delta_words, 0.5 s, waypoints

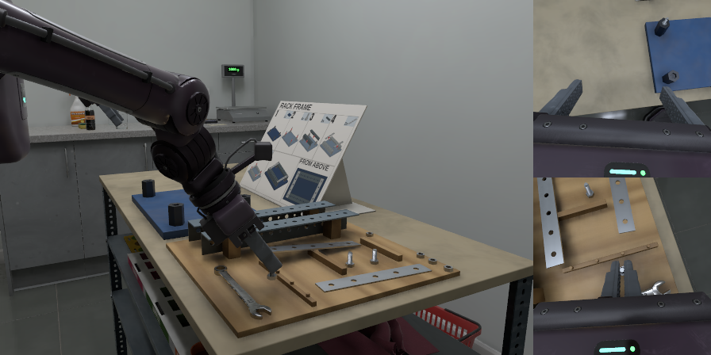R 4 252 603, 55 82 15, 27 0 -96, 5. L -434 91 1277, 55 82 16, 27 0 -96, 110. Base. Camera 309, 0 20 98, 100 1 0

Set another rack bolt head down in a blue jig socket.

R right 9 up 64 away 88 ccw 10 open 1 L right 0 B500500500
